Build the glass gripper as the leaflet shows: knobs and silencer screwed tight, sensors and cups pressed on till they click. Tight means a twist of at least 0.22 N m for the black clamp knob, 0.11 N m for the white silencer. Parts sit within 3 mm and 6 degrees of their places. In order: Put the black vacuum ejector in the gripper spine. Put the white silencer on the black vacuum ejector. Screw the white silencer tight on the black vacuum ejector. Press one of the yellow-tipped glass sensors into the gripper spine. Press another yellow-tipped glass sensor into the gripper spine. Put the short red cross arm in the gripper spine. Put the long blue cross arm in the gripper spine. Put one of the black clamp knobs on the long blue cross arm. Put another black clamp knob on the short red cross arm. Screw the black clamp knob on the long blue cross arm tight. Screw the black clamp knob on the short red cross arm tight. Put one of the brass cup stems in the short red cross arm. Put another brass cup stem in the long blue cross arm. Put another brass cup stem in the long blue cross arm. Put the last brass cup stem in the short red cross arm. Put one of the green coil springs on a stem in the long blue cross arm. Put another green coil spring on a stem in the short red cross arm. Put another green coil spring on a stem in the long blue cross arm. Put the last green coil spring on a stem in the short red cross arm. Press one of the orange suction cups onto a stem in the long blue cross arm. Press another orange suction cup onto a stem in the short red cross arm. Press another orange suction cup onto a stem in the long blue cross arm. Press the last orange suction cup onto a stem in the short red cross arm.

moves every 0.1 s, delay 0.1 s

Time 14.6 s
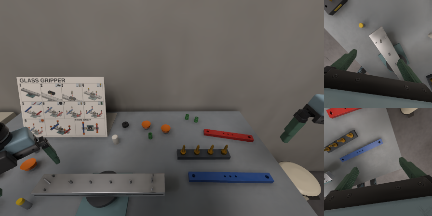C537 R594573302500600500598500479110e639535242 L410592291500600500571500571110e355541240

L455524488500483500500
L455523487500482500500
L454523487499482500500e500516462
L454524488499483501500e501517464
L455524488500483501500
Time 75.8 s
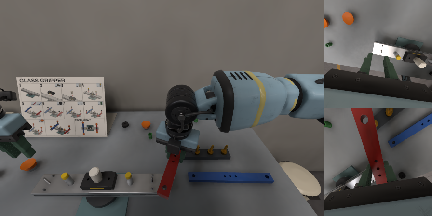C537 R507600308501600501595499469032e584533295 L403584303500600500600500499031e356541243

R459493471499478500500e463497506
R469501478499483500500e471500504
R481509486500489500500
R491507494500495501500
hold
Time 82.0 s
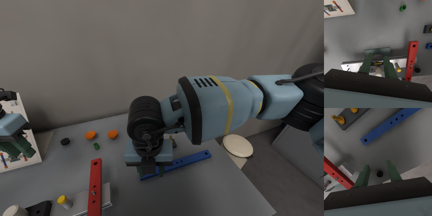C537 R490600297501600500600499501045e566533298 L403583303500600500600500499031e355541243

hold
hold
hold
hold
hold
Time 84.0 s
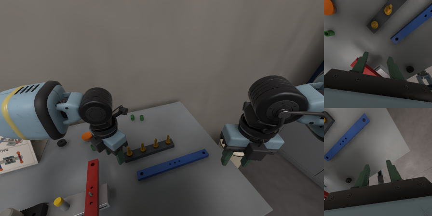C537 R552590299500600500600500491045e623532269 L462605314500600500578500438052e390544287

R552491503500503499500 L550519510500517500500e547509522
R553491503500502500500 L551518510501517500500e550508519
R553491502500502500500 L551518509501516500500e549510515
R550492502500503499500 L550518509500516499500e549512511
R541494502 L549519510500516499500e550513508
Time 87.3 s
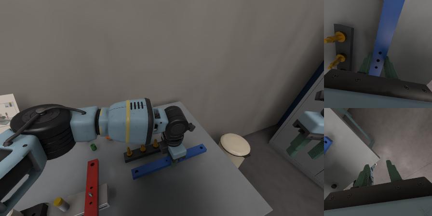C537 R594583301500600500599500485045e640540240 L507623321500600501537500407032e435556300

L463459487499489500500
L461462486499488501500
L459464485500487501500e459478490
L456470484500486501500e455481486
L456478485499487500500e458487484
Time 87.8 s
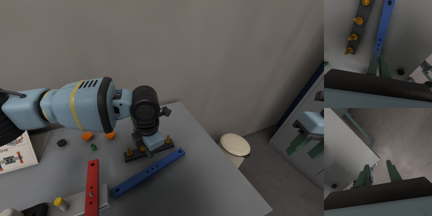C537 R594583301500600500599500485045e640540240 L486602314500600501557501418001e413543297

L472489490499492500500
hold
L500501500
L501501500500500500540
L504508501500501500540
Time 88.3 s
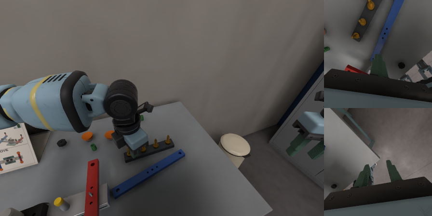C537 R594583301500600500599500485045e640540240 L477598311500600501565500424000e401540293

L508517503499503500540
L514529506499505500530
L519538508500506500500
L521542509500507500500
L520541509500507500500e524520507
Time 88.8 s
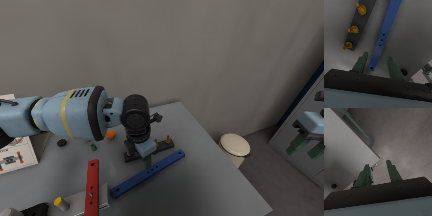C537 R594583301500600500599500485045e640540240 L484612314500600500559500419052e407547295

L516535507501505500500
L510526505501504500500
L505515502
L501505501
hold
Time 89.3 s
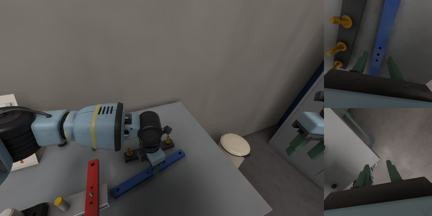C537 R594584301500600500599500485045e640540240 L490626316500600500552500415052e416556298

hold
L500509499
L500517499
L500520499500501500500
L500518499
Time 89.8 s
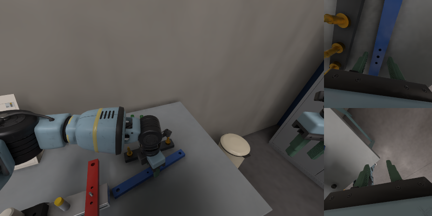C537 R594584301500600500599500485045e640540240 L490631316500600500552500415052e416558298

L500511499
hold
hold
L500500500500500500460
L500500501500500500460
L500500501500500500460
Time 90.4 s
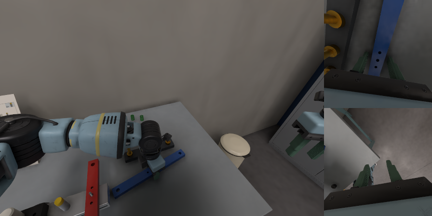C537 R594584301500600500599500485045e640540240 L490634316500600500552500414044e417561297

L500500500500500500464
hold
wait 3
L503495501
L506490503
L509482506e507488503
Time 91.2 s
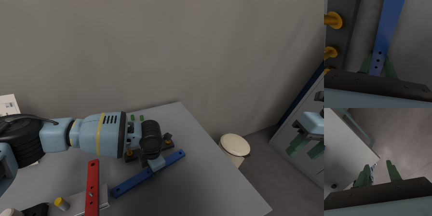C537 R594584301500600500599500485045e640540240 L491634316500600500552500414032e417561297

L510474506e506485503
L507467504e504482503
L502463501500500499500e498480501
L496457499500499499500e491477499
L491453497500497499500e488475498
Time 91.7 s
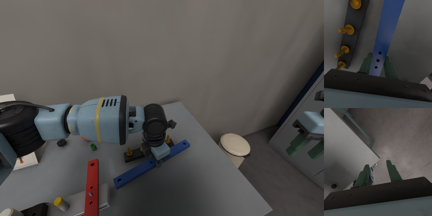C537 R594583301500600500599500485045e640540240 L493618318501600500552500415032e419553299

L479457491500494500500e477477494
L467462487500490500500e465479489
L458470485500487500500
L454477483500486500500
L452482482500486500500
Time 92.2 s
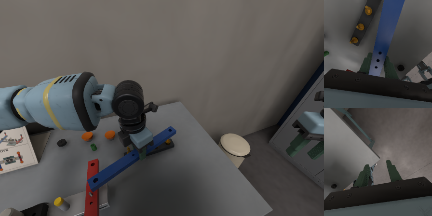C537 R594583301500600500599500485045e640540240 L478598312501600501566500424032e404541294

L451487482499485501500
L450490481499485501500e455495469
L449491481499485500500e455497464
L449491481500485500500e457497460
L449492481500484500500
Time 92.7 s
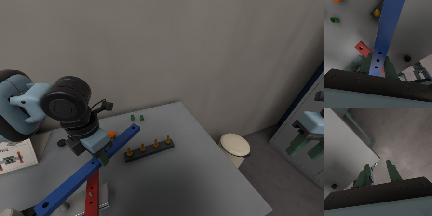C537 R594583301500600500599500485045e640540240 L451592303501600501584500445032e380539279

L449493481499484500500
L450494481499485500500
L450495481499485501500
L449496481499484501500
L450498479500484500500
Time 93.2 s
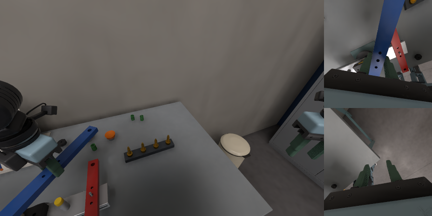C537 R594583301500600500599500485045e640540240 L424589293500600500596500471032e360541254

L451500476500484500500
L453500472500484500500
L456501469499485500500
L458503467499485500500
L459506467499485500500e502515441
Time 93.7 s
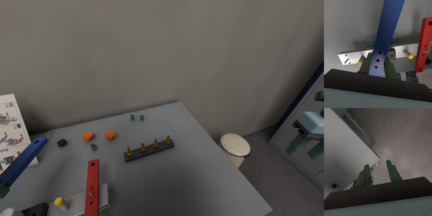C537 R594583301500600500599500485045e640540240 L398589279501600500600499500032e351547221

L459508467500485500500e507517443
L459510467500486501500e511517445
L459511469500486501500
L462515471499486500500
L474518480499489500500e512494469
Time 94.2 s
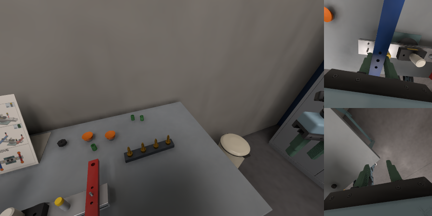C537 R594584301500600500599500485045e640540240 L376595262500600501596500527032e356555190

L487519490500494500500
L496512497
L500503500
hold
hold
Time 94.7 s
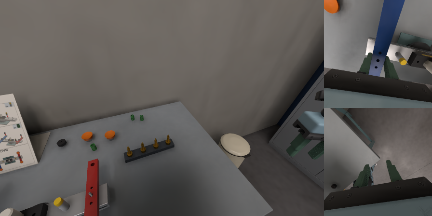C537 R594583301500600500599500485045e640540240 L370602258501600500594499535032e360553181

L500499500
L500500501500500501500
L500501502
L500501502500501501500
L500501501
L500502501
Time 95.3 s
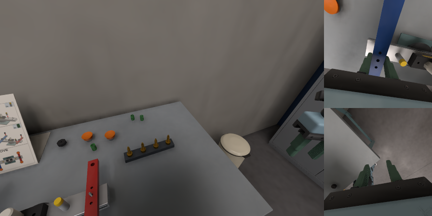C537 R594583301500600500599500485045e640540240 L370603258500600500594500534032e359553181

L500503500
L500504500
L500504500
L500504500
L500503500
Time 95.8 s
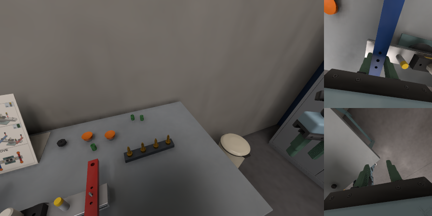C537 R594583301500600500599500485045e640540240 L370605259499600500594500534032e359553181

L500503500
L500504500
L500504500
L500503500
L501503500
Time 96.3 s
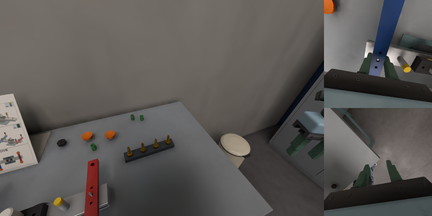C537 R594583301500600500599500485045e640540240 L370608259499600500594501534032e359552181

L501504500
L500504500
L500504500
L500503500e500502501
L500503500e500503501
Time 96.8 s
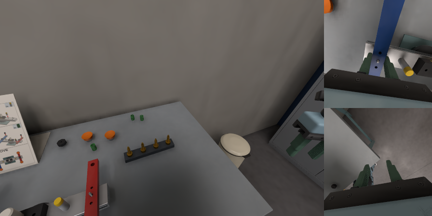C537 R594583301500600500599500485045e640540240 L370611259499600500594500534032e359552182

L500504500e500501501
L500504500e500500501
Le500500500
R500500500 L500498500
hold
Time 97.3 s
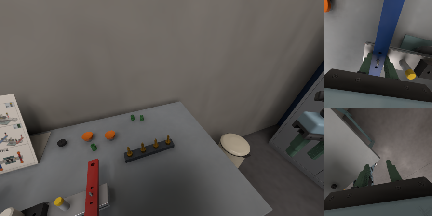C537 R594584301500600500599500485045e640540240 L370613259499600500594500534032e359553182

hold
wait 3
L500500500500500501513
hold
hold
hold
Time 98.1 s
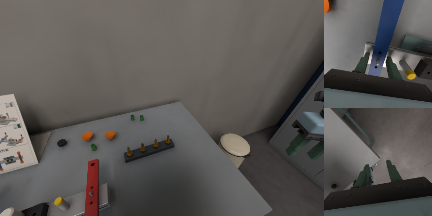C537 R594584301500600500599500485045e640540240 L370613259498600501594501534045e359553182

L500494499
L500478499
L501465503
L502462513499501500500e492500517
L502470525499503500513e487500530
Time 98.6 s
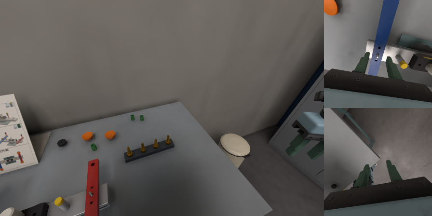C537 R594584301500600500599500485045e640540240 L370602260498600501594501534045e359552182

L503487539499504500500e484496543
L504502548499505500500e485493550
L504509551500506500500e489493553
L504510551500505500500e493494552
L504509551501505500500e497495551
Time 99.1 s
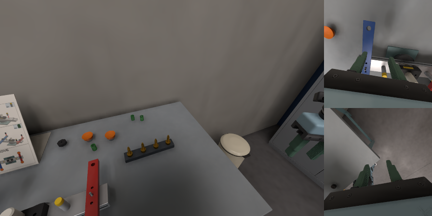C537 R594584301500600500599500485045e640540240 L372599283499600499597501525058e352550205

L504510550501505500500
L504510551501505500500
R500500500 L504510551500506500500
L504510551500506500500
L504510551501505500500
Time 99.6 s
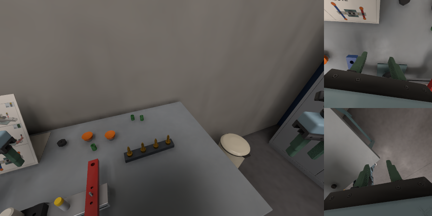C537 R594584301500600500599500485045e640540240 L375605310499600499599501516058e353548233

L504510551501505500500e516498546
L504512550501505500500
L504513550501505500500
L503520547501505500500
L503527543501505501500
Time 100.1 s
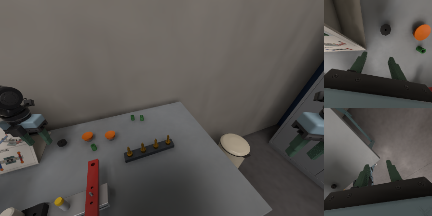C537 R594584301500600500599500485045e640540240 L378612337500600499600500506058e363549259

L502531535501504501500
L501528524
L499520514501501500500
L499510506
hold
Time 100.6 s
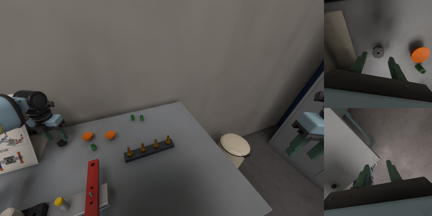C537 R594584301500600500599500485045e640540240 L379625351499600499600501501058e375555274

hold
L499510500
L499519500501500500500e501505500
L500521500e502506502
L500517501e503506502
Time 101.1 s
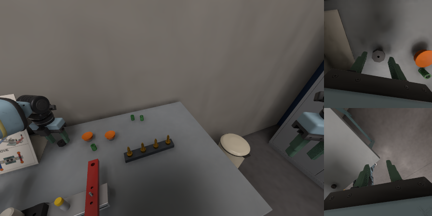C537 R594584301500600500599500485045e640540240 L379630351499600500600501501058e375557275

L500511500
hold
hold
L500500500500500500460
L500500500500500500460
L500500500500500500460
